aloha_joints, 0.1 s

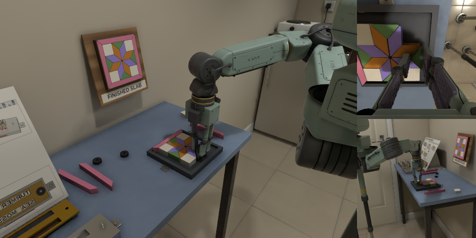R joints 59 110 -80 137 -69 82 151, 535 71 52, -1 0 -100, -96 -28 1, 23. Torso joints 549. Base. Camera 71 487 486, 71 -51 -48, -58 -82 2
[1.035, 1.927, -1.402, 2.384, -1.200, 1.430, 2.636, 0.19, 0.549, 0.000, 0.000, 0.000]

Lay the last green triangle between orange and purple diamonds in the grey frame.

[1.033, 1.923, -1.413, 2.388, -1.220, 1.417, 2.641, 0.13, 0.549, 0.000, 0.000, 0.000]
